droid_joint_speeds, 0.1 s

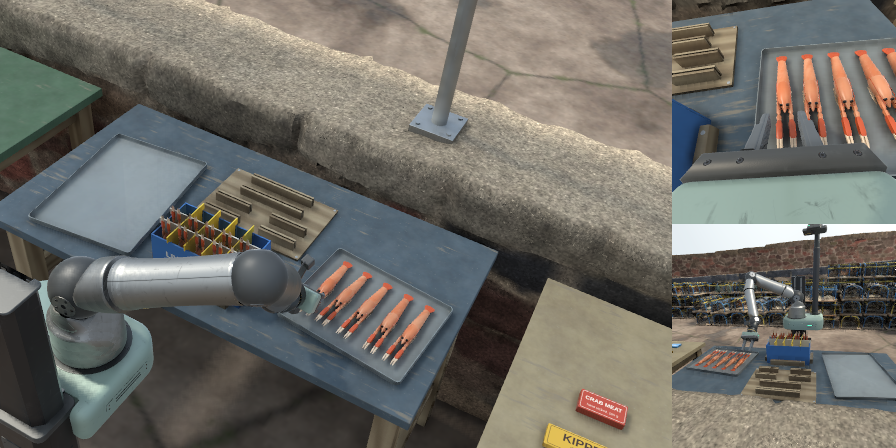R joints 83 61 44 125 -14 -26 -49, 492 -278 62, 76 -5 -64, -7 -100 0, 39. Torso joints 582. Base. Camera -639 -761 1401, 69 27 -67, 45 -88 11

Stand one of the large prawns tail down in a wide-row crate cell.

[-0.03, 0.11, -0.06, -0.05, -0.05, -0.05, -0.02, 0.65, -0.001, 0.000, 0.000, 0.00]
